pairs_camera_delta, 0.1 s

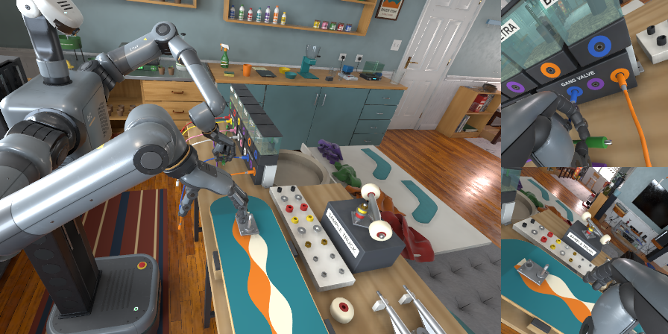R -82 90 555, -12 82 56, 97 -2 24, 96, tips 17 -13 122, 29 106 123, 6 107 125, -18 107 121. L -108 -22 1039, -15 87 48, -77 20 -61, 0, tips 15 -38 107, 24 -53 109, 6 -45 63, -14 -43 56. Base. Camera 1570, 12 -82 -56

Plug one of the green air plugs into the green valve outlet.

R: position x=+0 y=+0 z=+0 rotation rx=+0.0 ry=+0.1 rz=+0.1 thumb thumb_x=+0 thumb_y=+0 thumb_z=+0 | L: position x=+0 y=+0 z=+0 rotation rx=+0.1 ry=+0.1 rz=+0.0 grip=+1 thumb thumb_x=+4 thumb_y=-11 thumb_z=-5 index index_x=-1 index_y=+10 index_z=-6 middle middle_x=+0 middle_y=+0 middle_z=+0 ring ring_x=+0 ring_y=+0 ring_z=+0
